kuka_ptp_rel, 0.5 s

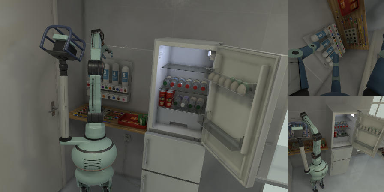R joints -4 -19 75 -17 86 -103, 351 -50 643, 56 -25 -79, -11 93 -36, 100, tips 0 -54 146, 97 56 127, -7 4 146. Torso joints 317. Base. Camera -1515 -152 925, 94 -13 -31, -11 -99 7

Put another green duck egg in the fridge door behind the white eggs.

PTP_REL {A1 -4.39, A2 4.78, A3 11.75, A4 -1.47, A5 -12.01, A6 6.29}
GRIP(100.5)
